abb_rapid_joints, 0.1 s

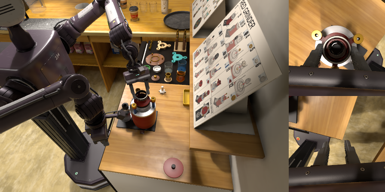R joints 146 51 -131 119 -80 31 -51, 413 -251 232, 0 0 -100, 35 -94 0, 32. L joints 121 27 -109 102 -57 19 -68, 510 -2 225, 18 -32 -93, -87 -49 0, 58. Torso joints 771. Base. Camera 659 -541 856, -16 63 -76, 98 16 -7
T_ROB_R: MoveAbsJ [146.0,50.9,-130.9,119.4,-79.7,30.8,-51.4], vmax, fine, tool0;
T_ROB_R: g_MoveTo 31.6;
T_ROB_L: MoveAbsJ [121.1,26.6,-109.1,102.1,-57.2,19.4,-68.3], vmax, fine, tool0;
T_ROB_L: g_MoveTo 58.4;
Set_torso [770.7];
Set_base [0.0,0.0,0.0];

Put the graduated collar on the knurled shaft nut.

T_ROB_L: MoveAbsJ [120.8,26.7,-109.2,102.3,-57.0,19.1,-68.3], vmax, fine, tool0;
T_ROB_L: g_MoveTo 48.5;
Set_base [0.0,-0.1,0.0];
